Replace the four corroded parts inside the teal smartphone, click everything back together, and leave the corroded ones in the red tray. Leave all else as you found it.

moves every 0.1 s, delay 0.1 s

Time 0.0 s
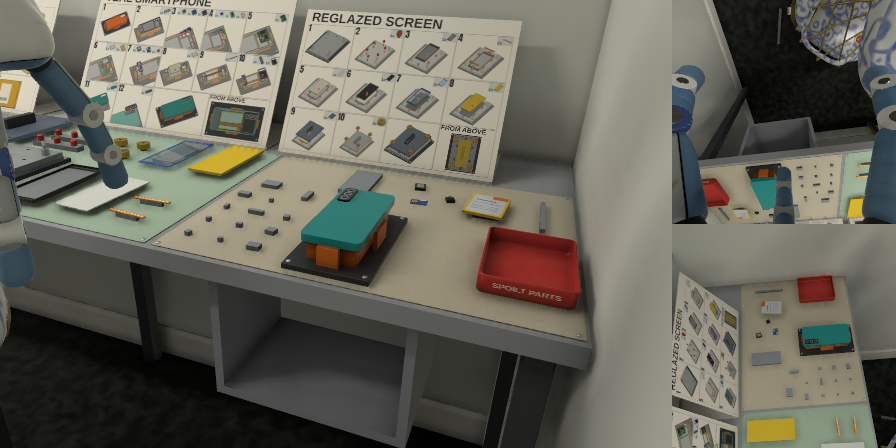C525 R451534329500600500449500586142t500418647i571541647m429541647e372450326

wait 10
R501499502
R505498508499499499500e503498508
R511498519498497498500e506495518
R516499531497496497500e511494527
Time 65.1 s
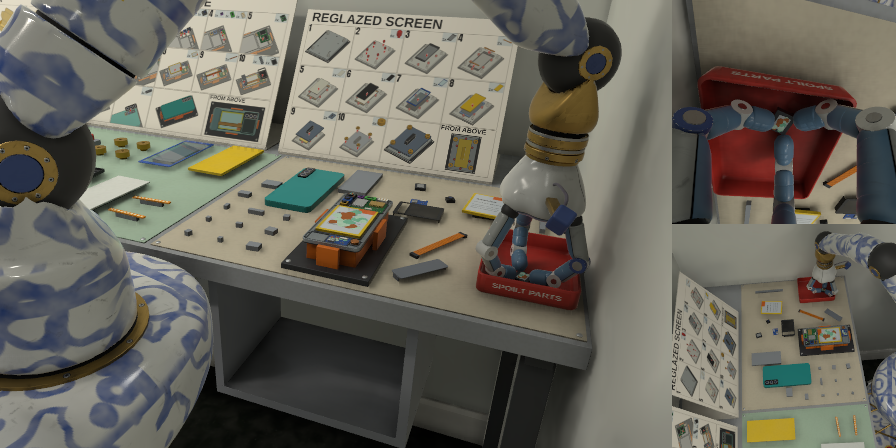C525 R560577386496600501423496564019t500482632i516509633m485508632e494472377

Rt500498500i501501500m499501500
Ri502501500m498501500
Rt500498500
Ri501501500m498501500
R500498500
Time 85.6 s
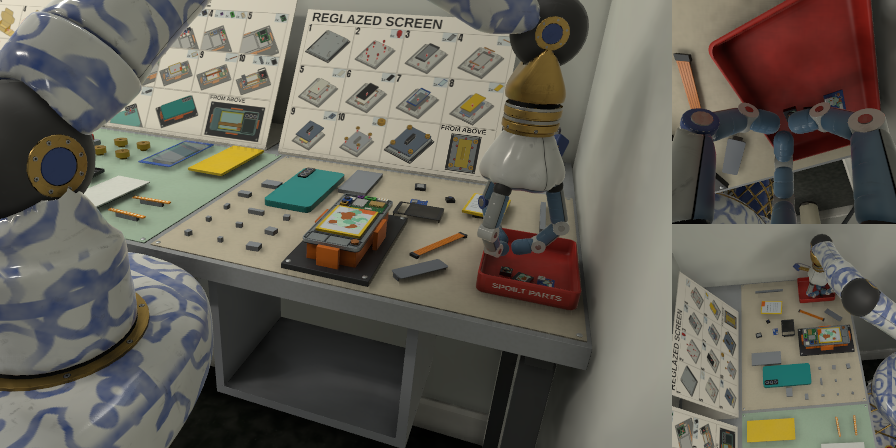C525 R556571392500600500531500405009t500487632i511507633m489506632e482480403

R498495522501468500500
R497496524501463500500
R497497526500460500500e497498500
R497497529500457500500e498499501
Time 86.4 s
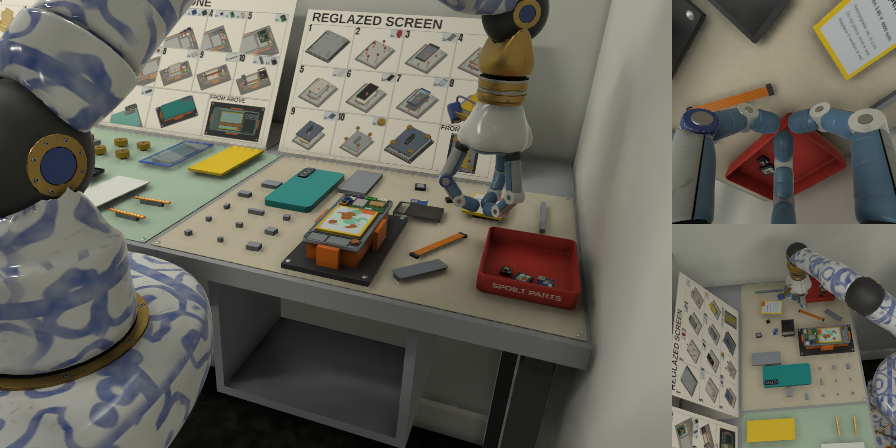C525 R554569416500600500600500497009t500487632i511507633m489506632e479477401

R497501531501452500500e504504500
R497501531501453500500
R497502530500454500500
R497503529500456500500
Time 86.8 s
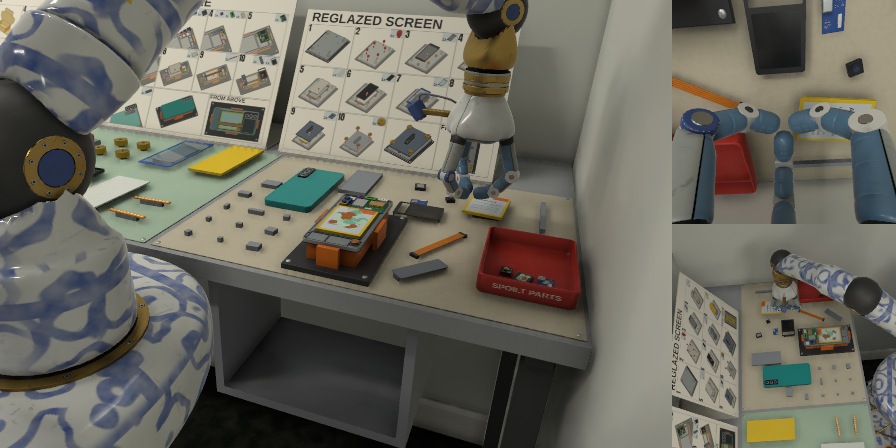C525 R553569430500600500575500566009t500487632i511507633m489506632e481479402

R497503527501461500500
R498504525501465500500
R498505522501469500500
R498506520500474500500
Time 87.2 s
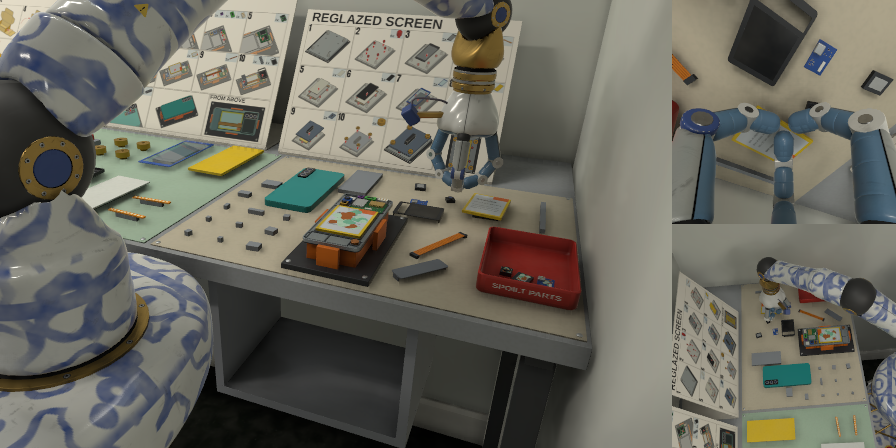C525 R552571442500600500526500596009t500487632i511507633m489506632e484483403

R498506515500481500500
R499507511501488500500
R500506506501494500500
R500504503
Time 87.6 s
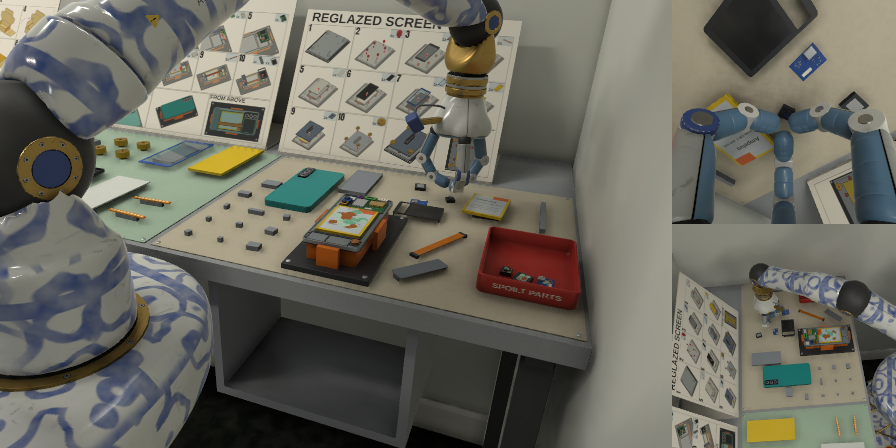C525 R551574448500600500500500600009t500487632i511507633m489506632e487487404

R500502501500499500500
hold
R500500500
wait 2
R500502500
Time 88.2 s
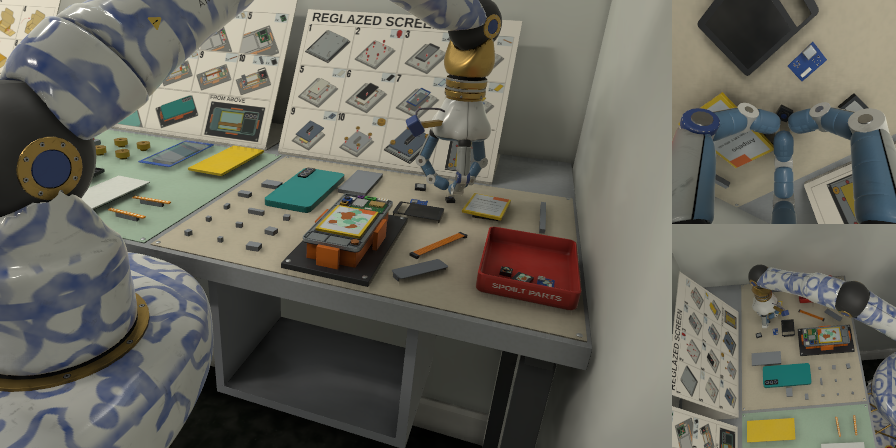C525 R551575448500600500499500600009t500487632i511507633m489506632e487488405

R499504500
R499506500
R500507500
R500506500
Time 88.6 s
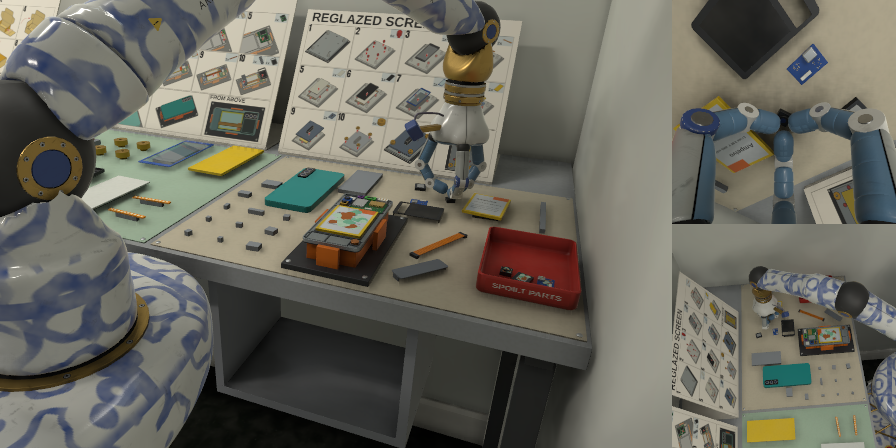C525 R551577449500600500499500600009t500487632i511507633m489506632e487488405

R500504500
hold
R500501500
Rt500503500i498499500m502499500
Rt500505500i496498500m504498500
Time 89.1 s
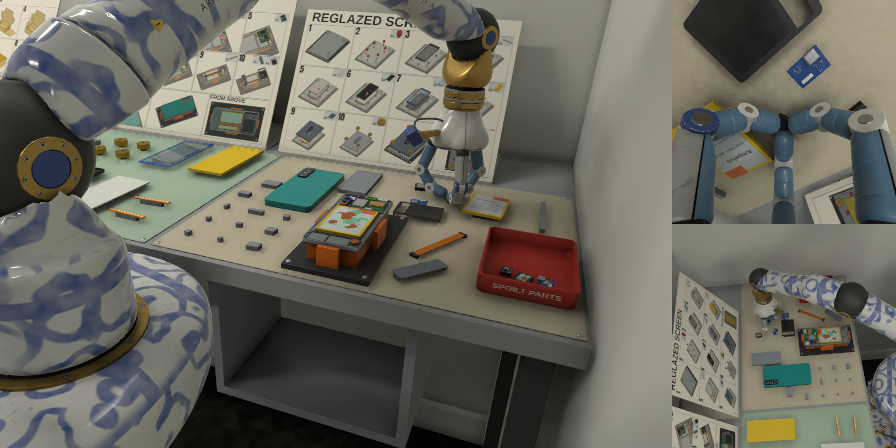C525 R551578449500600500499500600009t500487632i511507632m489506632e487489405

hold
Rt500499500i496498500m504498500
R500501500t500500499i500499500m501499500
Rt500503498i497498497m503498497
Rt500504498i495498496m505498496
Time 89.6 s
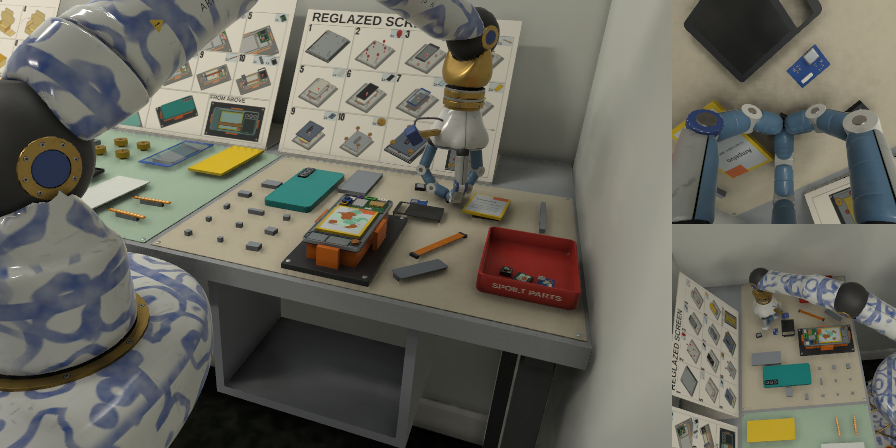C525 R551578449500600500499500600004t500490632i509505633m491505633e487489405

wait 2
R500499500
R500498500
R500496500i496498497m504497497
R500495500t500503499i497498498m503498498
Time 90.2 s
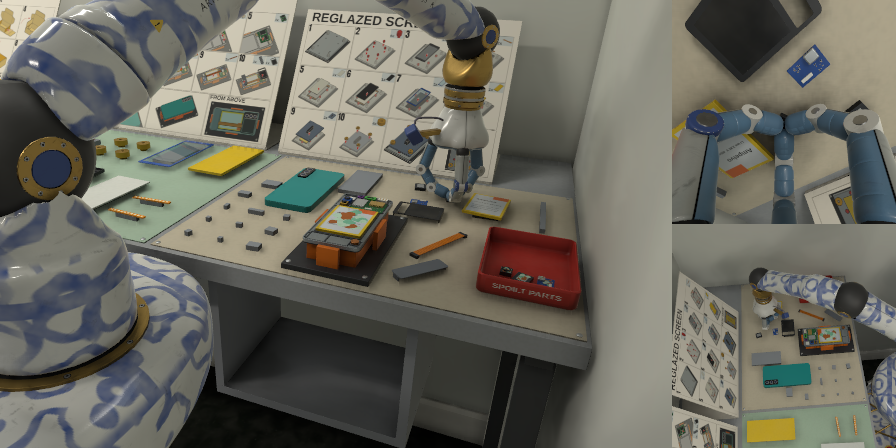C525 R551578449500600500499500600004t500490632i509505633m491505633e487489405

R500495500
R500495499
hold
R500499500
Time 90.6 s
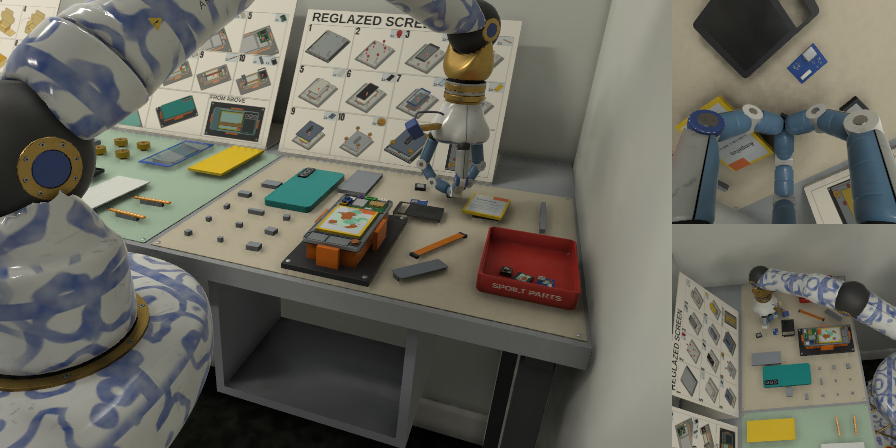C525 R551576448500600500499500600004t500490633i509505633m491505633e487488405

hold
hold
R493495496500502500500
R483490491500504500500e482480498
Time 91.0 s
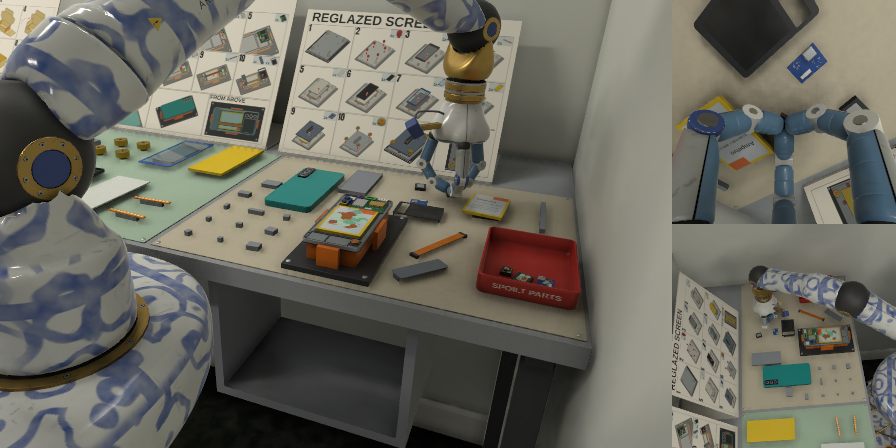C525 R551576448500600500500500600004t500490633i509505633m491505633e487488405

R470487484500507499500
R459488478500511499500t500503497m504498498
R451489473500514500500i496498497m504498497
R446489471499515501500t500504497
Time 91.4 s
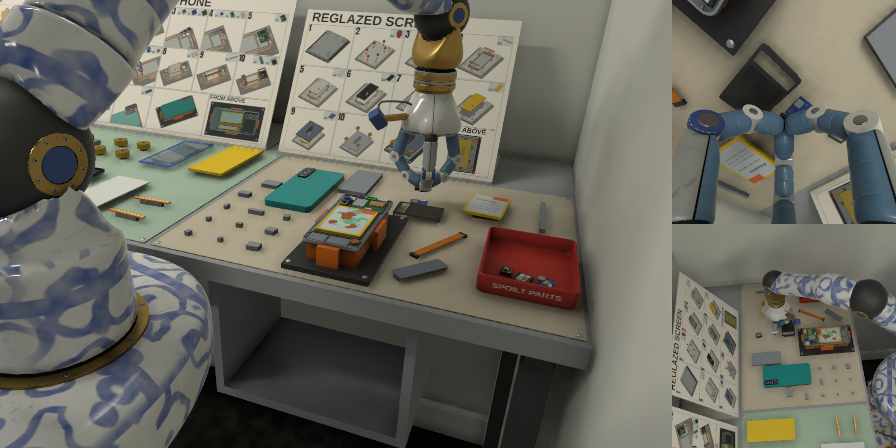C525 R536571441501600501513499599004t500491633i509505633m491505633e476475402

R448491472499514501500m505497497
R452493475499512500500
R464497481499508500500i495497497
R477499487499505501500
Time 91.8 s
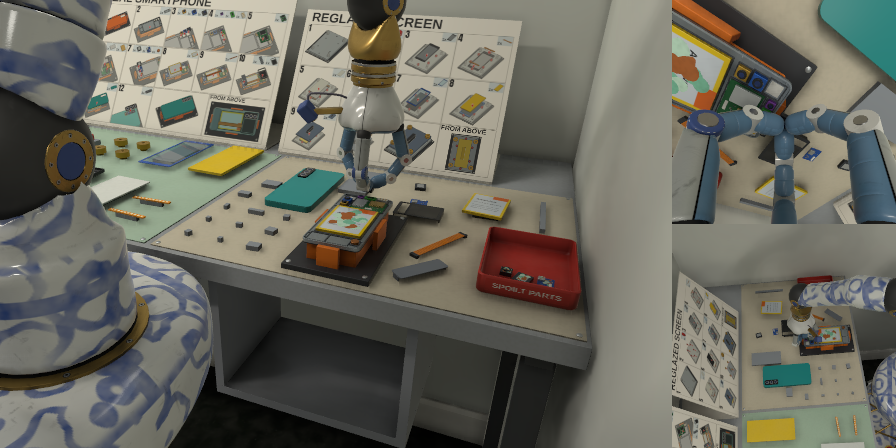C525 R514567429502600501532498595003t500491632i509505633m491505633e459460390

R489500493
hold
Rt500502498i497498497m503498497
hold
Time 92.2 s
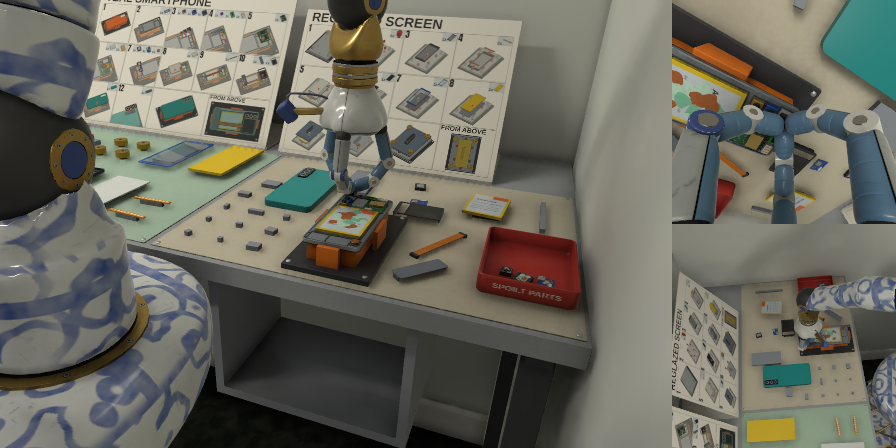C525 R510567427501600501535499594003t500491632i509505633m491505633e456457387

hold
R500501501i497499498
R500502501
R500503500
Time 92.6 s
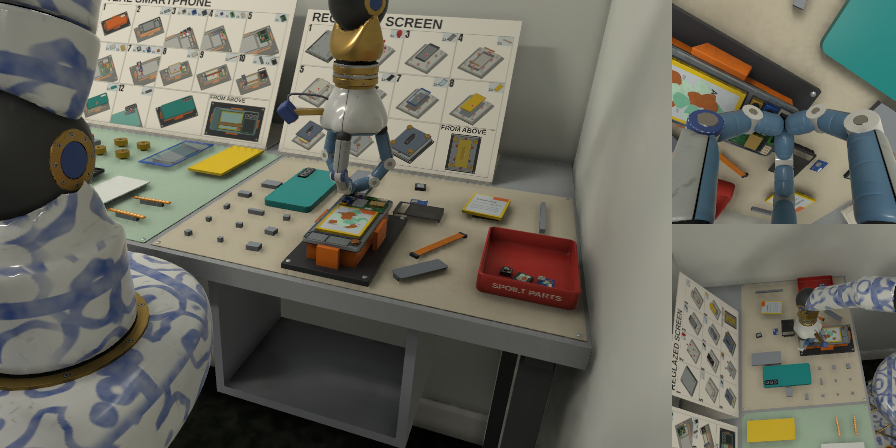C525 R510568427501600500535499594004t500491632i509505633m491505633e456458387

R500502500
R500502500
R500502500
R500502500
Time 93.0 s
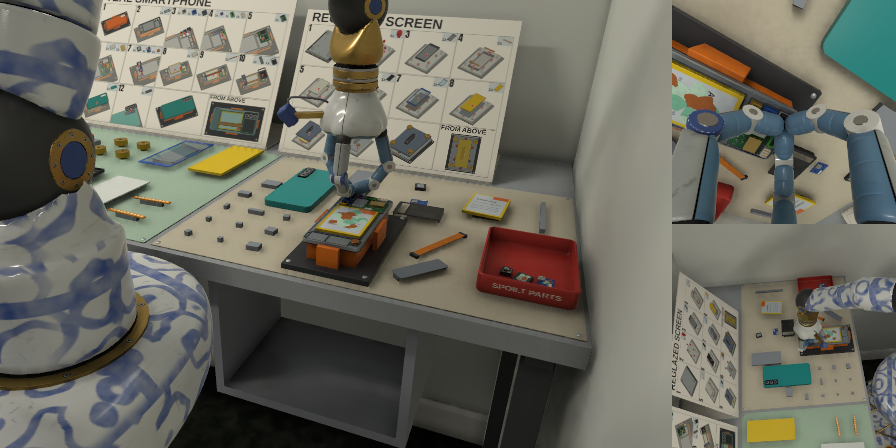C525 R510569427501600500535499594004t500491632i509505633m491505633e456458388

hold
R500502500
Rt500503498i496499498m504499498
R500499500i496498497m505499497
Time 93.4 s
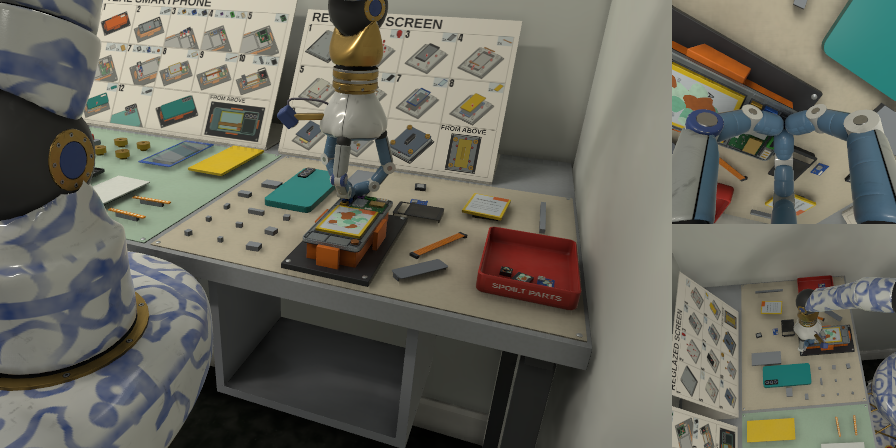C525 R510569427501600501535499594004t500490632i509505632m491505632e457458388

hold
R500500500t500503498m505498497
Ri495498497
hold
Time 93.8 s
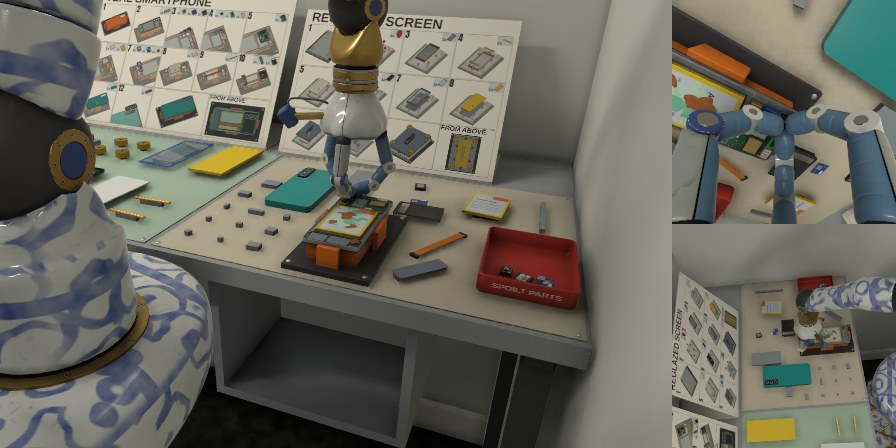C525 R510569427501600500535499594004t500491632i509505633m491506632e457458388

hold
Rt500502499i497499498m503499498
Rt500501500i499500500m501500500
R500499501t500499500i501500500m499500500
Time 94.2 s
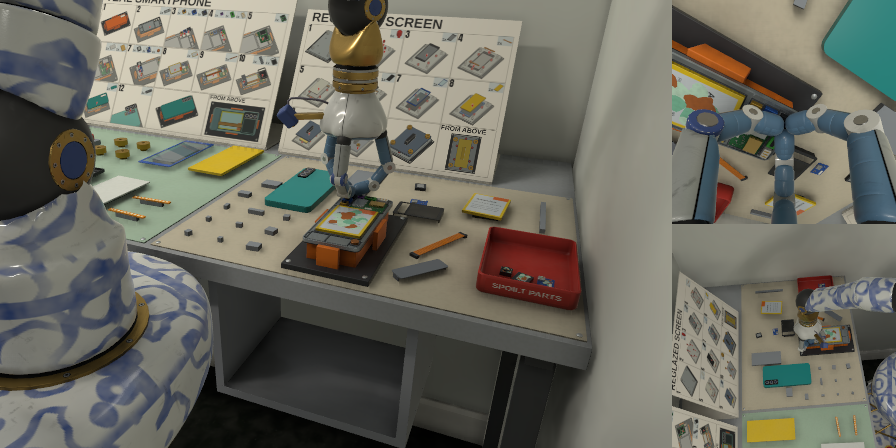C525 R510569427501600500535499594004t500491632i509505633m491506633e457458388

R500497501t500498500i502501500m498501500
R500495500
R500493499
R500493500t500499500
